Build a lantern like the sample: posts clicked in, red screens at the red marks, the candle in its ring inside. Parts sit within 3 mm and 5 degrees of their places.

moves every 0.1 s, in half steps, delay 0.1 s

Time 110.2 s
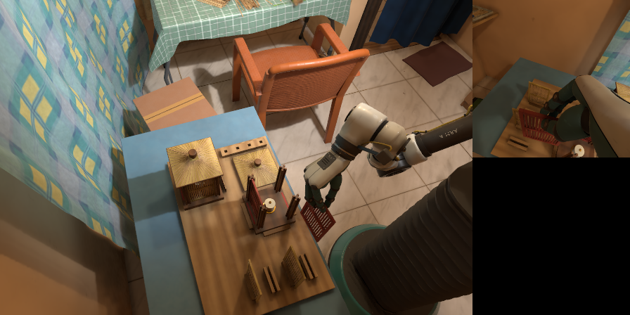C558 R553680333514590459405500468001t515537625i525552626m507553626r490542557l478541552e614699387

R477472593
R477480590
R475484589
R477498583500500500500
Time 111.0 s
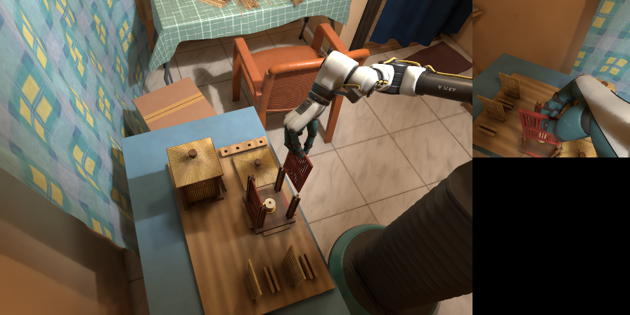C558 R544679365514590459405500468001t515537625i525552626m507553626r490542557l478541552e621673432

R499504497t502511497m499495497
hold
R501498498
hold
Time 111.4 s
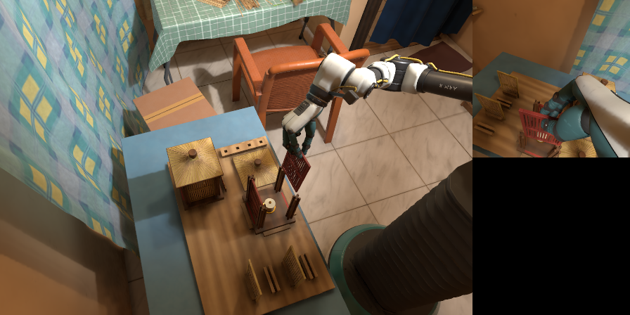C558 R543680365514590459405500468001t515537625i525552626m507553626r490542557l478541552e622673432

hold
Rt502507498i498496498m500497498l501500501
R502496497
hold
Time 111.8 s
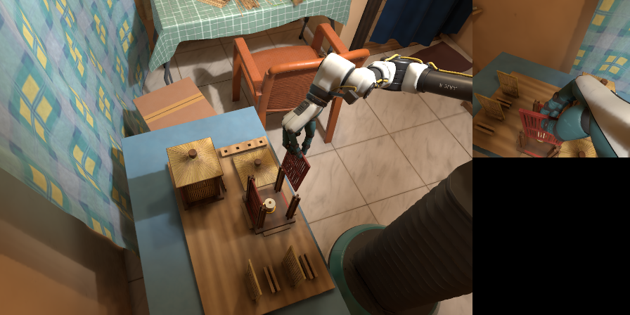C558 R544680365514590459405500468001t515537625i524553626m507553626r490542558l479541553e622673432

hold
hold
hold
hold
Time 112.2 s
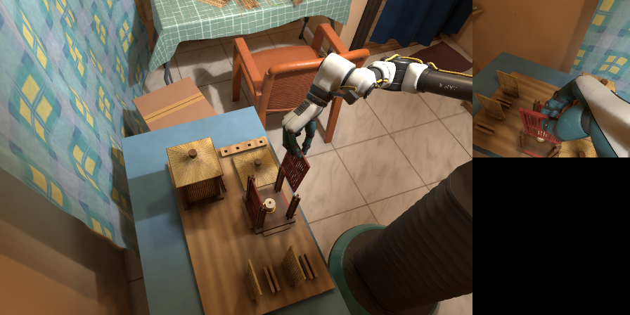C558 R544680365514590459405500468001t515537625i524553626m507553625r490542558l479541553e622673432

hold
hold
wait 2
R501498496
hold
